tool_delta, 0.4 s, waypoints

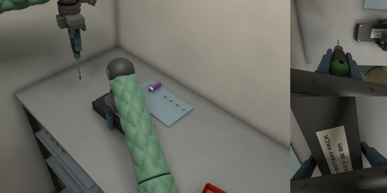R -58 681 640, 0 100 0, -70 0 -71, 99. L -222 467 777, 0 100 0, 55 0 -83, 31. Base. Camera 698, 2 67 74, 100 -4 0

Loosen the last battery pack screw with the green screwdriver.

R499501481500500500500 L500500500500500500469 B500500500
